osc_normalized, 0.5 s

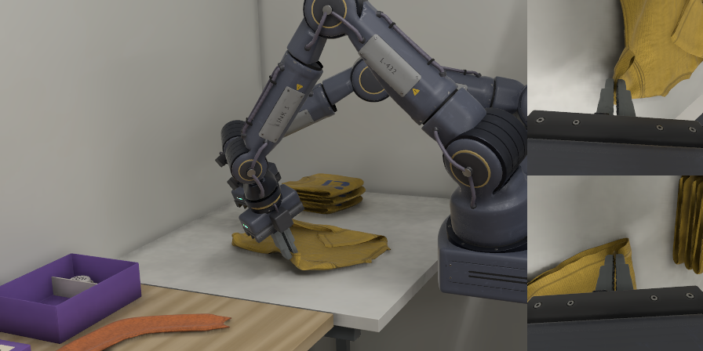R 625 -72 809, -3 -48 -87, -22 -85 48, 3. L 449 173 826, -10 -44 -89, -50 -75 43, 4. Base. Camera -308 1589 1362, 48 -85 -23, -87 -48 -5

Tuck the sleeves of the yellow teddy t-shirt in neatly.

[0.000, 0.015, -0.026, -0.036, 0.006, -0.002, 0.94, 0.000, 0.000, 0.000, 0.000, 0.000, 0.000, 0.90, 0.000, 0.000, 0.000]
